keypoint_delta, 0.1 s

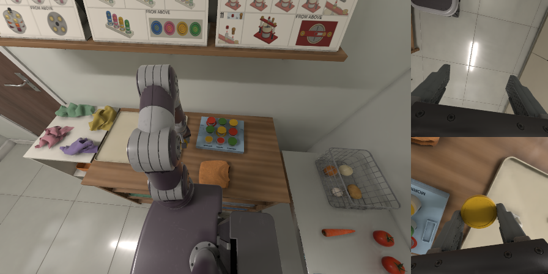R -131 714 421, -4 100 5, -88 -1 -48, 55. L -411 647 -474, 0 100 0, -7 0 -100, 94. Base. Head -86 57. Camera 839, 0 84 54, 100 0 0

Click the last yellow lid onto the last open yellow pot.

R551500518488498504511500512 L500500500500500500500500500 B500500500 E501500
